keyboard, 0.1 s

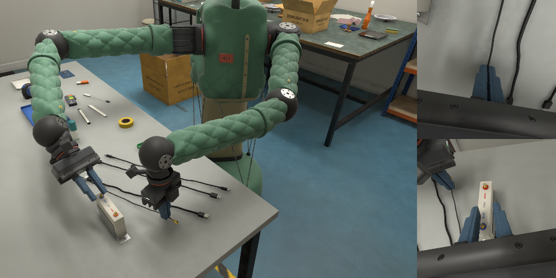R -284 582 570, 63 61 -48, -61 0 -80, 22. L -107 658 568, 4 100 -3, 52 1 85, 2. Camera 689, 1 57 82, 100 -2 0

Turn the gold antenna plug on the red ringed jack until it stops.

L> a3 r12 s2 j2 z2
